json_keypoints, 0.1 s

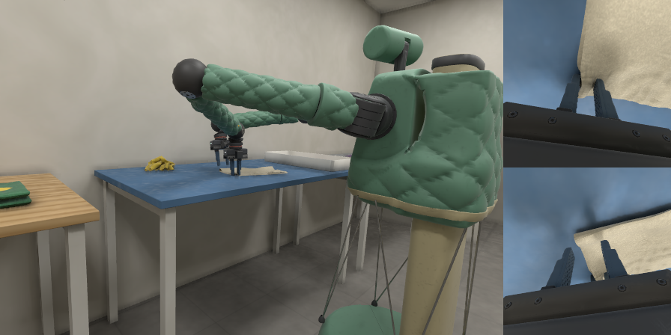R 816 219 847, -23 1 -97, -20 -98 3, 42. L 691 238 813, -1 -4 -100, -20 -98 4, 22. Base. Camera -354 1129 1040, 72 -68 -14, -69 -73 4
{"right": {"points": [843.0, 217.7, 963.9, 822.0, 249.5, 846.0, 809.8, 189.1, 848.1]}, "left": {"points": [692.1, 242.7, 933.3, 686.5, 217.0, 814.4, 695.2, 258.3, 812.5]}, "base": [0.0, 0.0, 0.000]}

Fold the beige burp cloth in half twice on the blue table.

{"right": {"points": [843.0, 217.7, 964.1, 822.0, 249.4, 846.2, 809.8, 189.1, 848.2]}, "left": {"points": [691.9, 242.4, 933.1, 686.6, 216.8, 814.3, 694.9, 256.6, 812.3]}, "base": [0.0, -0.1, 0.000]}
